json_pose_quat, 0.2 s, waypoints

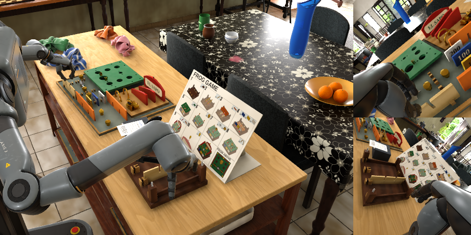R 536 -427 242, -1 1 -100, 56 83 0, 96, tips 17 -13 122, 29 106 123, 6 107 125, -18 107 121. L 245 574 103, 7 2 -100, -96 -27 -8, 16, tips 17 -31 123, 25 -63 124, 6 -63 124, -13 -40 67. Base. Camera 326 -1125 983, 23 78 -58, 96 -29 -1
{"right": {"position": [0.536, -0.427, 0.242], "rotation": [0.006, -0.290, -0.957, -0.002], "gripper": 0.096, "thumb": [0.017, -0.013, 0.122], "index": [0.029, 0.106, 0.123], "middle": [0.006, 0.107, 0.125], "ring": [-0.018, 0.107, 0.121]}, "left": {"position": [0.245, 0.574, 0.103], "rotation": [0.032, -0.796, 0.603, -0.022], "gripper": 0.016, "thumb": [0.017, -0.031, 0.123], "index": [0.025, -0.063, 0.124], "middle": [0.006, -0.063, 0.124], "ring": [-0.013, -0.040, 0.067]}, "base": [0.000, 0.000, 0.000]}

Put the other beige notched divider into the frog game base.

{"right": {"index": [0.029, 0.106, 0.124]}, "left": {"position": [0.237, 0.586, 0.095], "rotation": [0.032, -0.805, 0.592, -0.017], "gripper": 0.015, "thumb": [0.017, -0.030, 0.123], "ring": [-0.013, -0.041, 0.066]}}
